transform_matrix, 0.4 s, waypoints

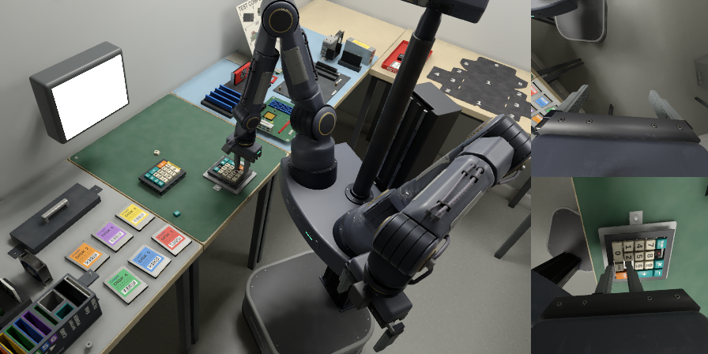R 249 -276 56, 0 0 -100, 54 -84 0, 24. L 327 412 357, 0 0 -100, 0 100 0, 110. Base. Camera 707 623 1054, -37 -60 -71, -90 42 11
right matrix: 0.841 0.541 0.000 0.249 0.541 -0.841 -0.001 -0.276 -0.001 0.001 -1.000 0.056; gripper: 0.024
left matrix: -1.000 0.000 -0.002 0.327 0.000 1.000 -0.001 0.412 0.002 -0.001 -1.000 0.357; gripper: 0.110
base: 0.000 0.000 0.000

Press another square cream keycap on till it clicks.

right matrix: 0.845 0.535 -0.004 0.248 0.535 -0.845 0.000 -0.275 -0.004 -0.003 -1.000 0.044; gripper: 0.007
left matrix: -1.000 0.000 -0.001 0.327 0.000 1.000 -0.001 0.412 0.001 -0.001 -1.000 0.357
